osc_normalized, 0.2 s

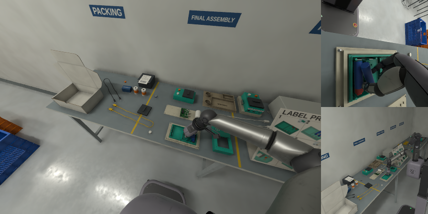R 444 -64 34, 37 -17 -91, -53 76 -36, 15, tips 12 20 105, 13 59 105, 5 36 62, -8 34 55. Base. Camera 124 21 621, 61 19 -77, 30 -95 0

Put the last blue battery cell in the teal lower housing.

[0.003, 0.001, -0.002, 0.000, 0.000, 0.000, 0.72, 0.001, 0.026, 0.000, 0.000, -0.012, 0.000, 0.000, 0.000, 0.000, 0.000, 0.000, 0.000, 0.000, 0.000, 0.000]
